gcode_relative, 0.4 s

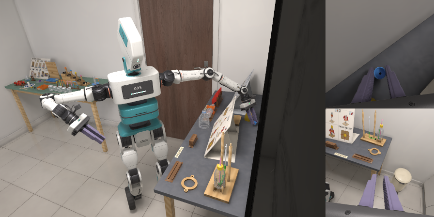R 430 -284 317, 41 65 -65, 85 -53 0, 18. L 295 828 34, 47 14 -87, 27 -96 -1, 29. Base. Camera 1467 -234 987, -85 25 -47, 33 94 -9

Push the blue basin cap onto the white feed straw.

T2 G91 G1 X17.1 Y-18.5 Z59.5 A-6.4 B-0.1 C-1.9 S23.3
